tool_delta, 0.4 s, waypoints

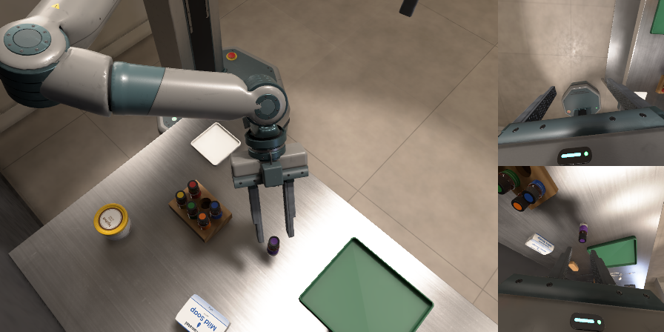R 46 729 256, 11 82 -56, 98 0 18, 46. L 329 518 670, 0 100 0, -55 0 -83, 128. Camera 841, 0 88 48, 100 0 0

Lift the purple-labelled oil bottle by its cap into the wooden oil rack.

R513500519500500500494 L500500500500500500500
